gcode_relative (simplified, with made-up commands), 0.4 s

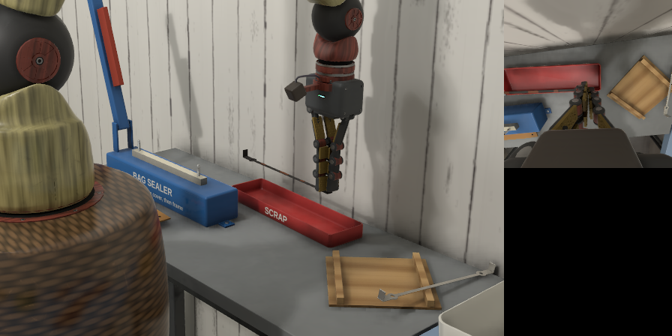R 546 12 107, -1 0 -100, 5 -100 0, 0. Camera -273 -989 576, 52 79 -33, 84 -55 0

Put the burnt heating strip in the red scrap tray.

G91 G1 X1.7 Y-3.6 Z-31.7
